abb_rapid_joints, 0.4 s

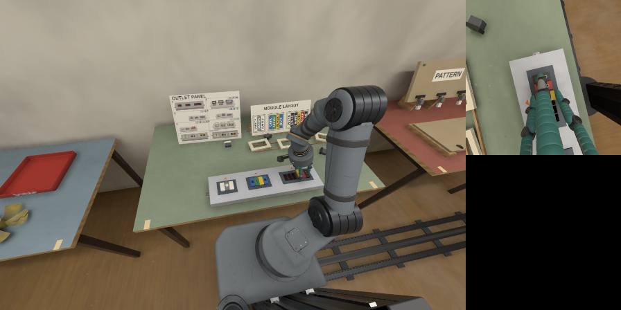R joints 72 -70 25 133 -56 37 91, 381 -271 84, -1 -38 -92, -87 -46 20, 52. Torso joints 754. Base. Camera 15 155 762, 62 -11 -78, -17 -99 0
MoveAbsJ [71.7,-70.0,24.6,132.5,-56.4,36.6,91.5], vmax, fine, tool0;
g_MoveTo 51.8;
Set_torso [753.6];
Set_base [0.0,0.0,0.0];

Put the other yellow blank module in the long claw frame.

MoveAbsJ [72.3,-70.6,25.9,132.5,-57.3,35.4,93.3], vmax, fine, tool0;
g_MoveTo 46.7;
